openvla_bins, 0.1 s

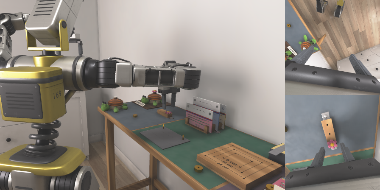R 140 57 1125, 0 97 23, 86 -11 49, 48. L -386 -201 1116, 0 97 23, -99 -4 16, 110. Base. Camera 383, 0 -97 -23

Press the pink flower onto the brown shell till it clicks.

128 128 128 128 128 128 111 128 128 128 128 128 128 255 128 128 128
